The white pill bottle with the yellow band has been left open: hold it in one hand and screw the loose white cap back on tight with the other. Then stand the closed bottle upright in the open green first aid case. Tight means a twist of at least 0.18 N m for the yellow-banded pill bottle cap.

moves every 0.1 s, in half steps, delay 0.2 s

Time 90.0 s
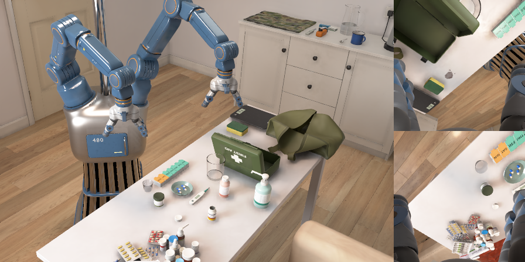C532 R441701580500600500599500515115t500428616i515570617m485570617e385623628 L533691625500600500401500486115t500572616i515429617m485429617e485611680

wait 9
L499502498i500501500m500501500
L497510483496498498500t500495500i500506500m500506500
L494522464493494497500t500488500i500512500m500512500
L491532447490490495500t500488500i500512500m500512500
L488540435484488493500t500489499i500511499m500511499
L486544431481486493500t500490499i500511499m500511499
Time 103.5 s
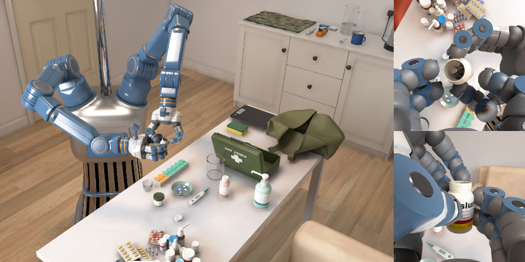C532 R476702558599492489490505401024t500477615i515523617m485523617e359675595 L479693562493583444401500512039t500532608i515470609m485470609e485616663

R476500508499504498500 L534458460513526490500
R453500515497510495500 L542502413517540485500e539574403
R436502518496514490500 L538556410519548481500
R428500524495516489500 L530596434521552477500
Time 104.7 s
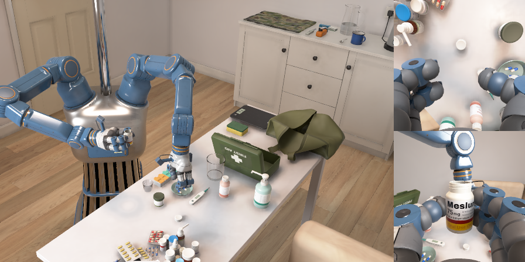C532 R441702570590475464463502407024t500477615i515523617m485523617e322686603 L492735542497600491459507591039t500532608i515470609m485470609e486662622

L503584493504512495500
L502562496
R501500502 L500532500
hold
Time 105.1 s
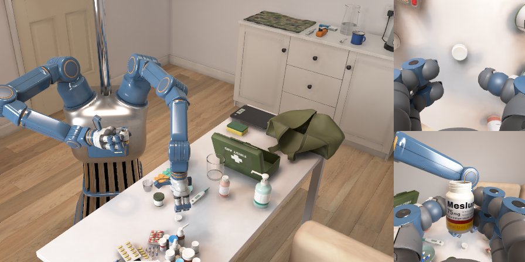C532 R440702570590474464463502407024t500477615i515523617m485523617e321686604 L492754540501600496471504596039t500532608i515470609m485470609e481678616

hold
hold
L500500500
hold
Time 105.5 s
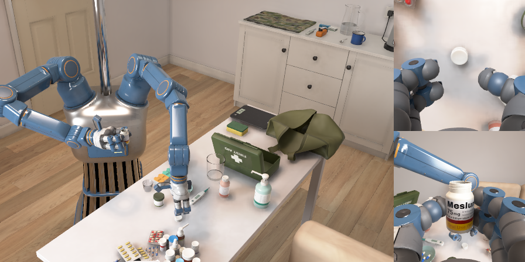C532 R440702570590474464463502407024t500477615i515523617m485523617e321686604 L492755540501600495470505595039t500532608i515470609m485470609e482678616

hold
hold
hold
hold
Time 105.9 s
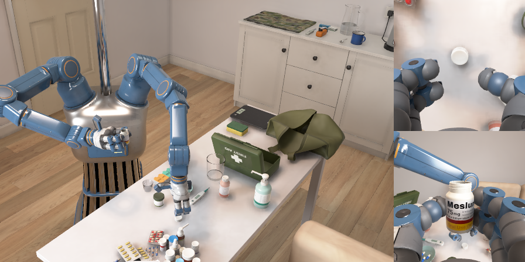C532 R440702570590474464463502407024t500477615i515523617m485523617e321686604 L493756540501600495470505595039t500532608i515470609m485470609e482678616

hold
hold
hold
L497522499
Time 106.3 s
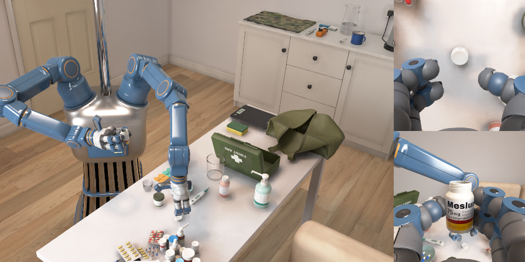C532 R440702570590474464463502407024t500477615i515523617m485523617e321686604 L493756540501600495470505595039t500532608i515470609m485470609e482678616

L494544499
L494552499497500499500
L497546499
L500536500
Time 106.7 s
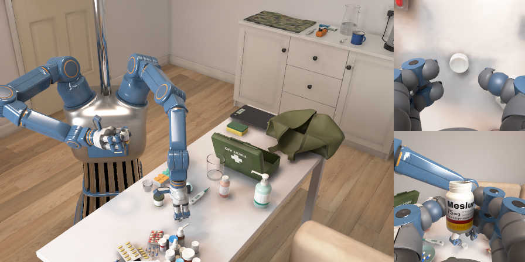C532 R440702570590474464463502407024t500477615i515523617m485523617e321686604 L492763540501600495470506595039t500532608i515470609m485470609e480684615

L500526500
L500514500
hold
hold
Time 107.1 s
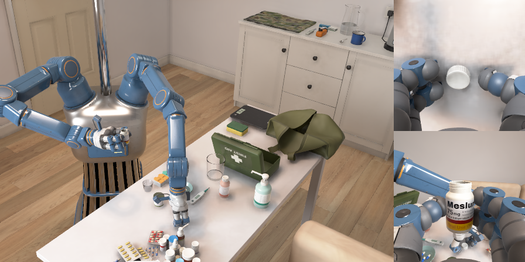C532 R440702570590474464463502407024t500477615i515523617m485523617e321686604 L492768540501600494470506595039t500532607i515470609m485470609e479688615

L500506500t500500501
Li500501500
Lt500496500i500505500m500504500
hold
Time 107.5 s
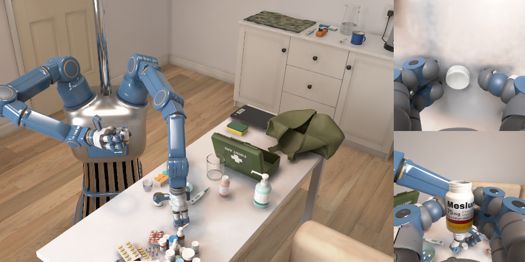C532 R440702570590474464463502407024t500477615i515523617m485523617e321686604 L492768540501600494470506595039t500531607i515470609m485470609e479688615

Lt500496500i500505500m500504500
Lt500496501i500505500m500505500
Lt500496501i500505500m500505500
Lt500496501i500505500
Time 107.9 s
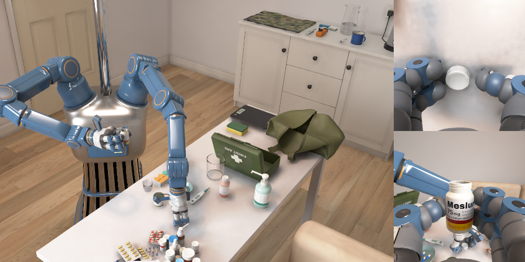C532 R440702570590474464463502407024t500477615i515523617m485523617e321686604 L492769540501600494470506595030t500528607i515475609m485474609e479688615

Lt500496501i500505500m500505500
Lt500496501i500505500m500505500
Lt500496501i500505500m500505500
Lt500501501i500505500m499500500
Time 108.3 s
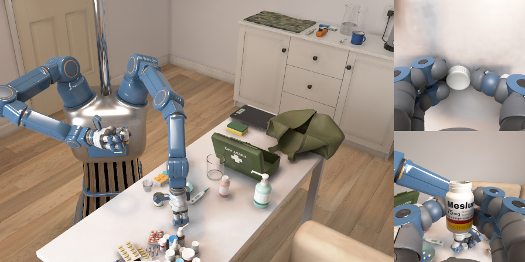C532 R440702570590474464463502407024t500477615i515523617m485523617e321686604 L492769540501600494470506595021t500523607i515480610m485479609e479688615

Li500506500m500499500
Lt500502500i500506500
Li500507502
Lt500499500i500501499m500502499
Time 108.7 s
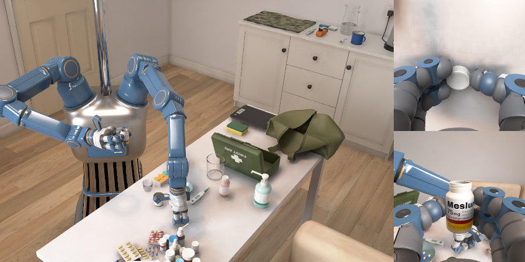C532 R440702570590474464463502407024t500477615i515523617m485523617e321686604 L492769540501600494470506595018t500523607i515485610m484479610e479688615

Lt500498500i499500498m500503499
hold
Lt500498500i499500498
hold
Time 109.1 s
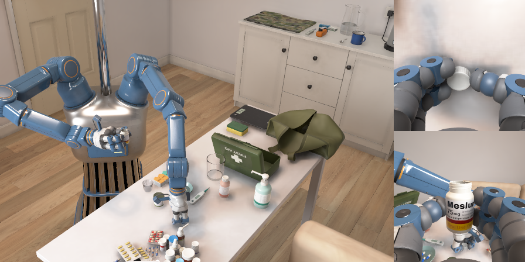C532 R440702570590474464463502407024t500477615i515523617m485523617e321686604 L492769540501600494470506595017t500522607i516486610m484480609e479688615

Li500501499
hold
hold
L500498500
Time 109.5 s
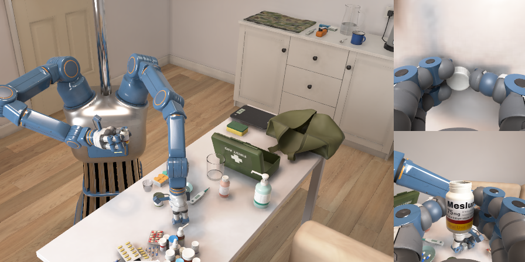C532 R440702570590474464463502407024t500477615i515523617m485523617e321686604 L492769540501600494470506595017t500522607i516486609m484480610e479688615

L500490500
L500480500e510490501
L500470500
L496460505
